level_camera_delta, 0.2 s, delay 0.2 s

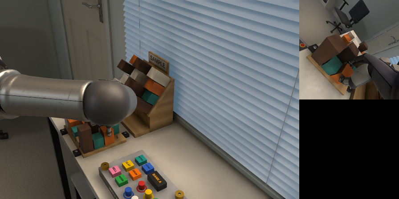R -153 607 808, 2 100 3, -54 -1 84, 30, tips 13 17 104, 20 59 105, 6 59 105, -8 36 48. Base. Camera 1390, 0 51 86, 100 0 0

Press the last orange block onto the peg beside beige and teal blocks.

R500507499500500500485t504535486i498483495m499481492r500500499 B500500500
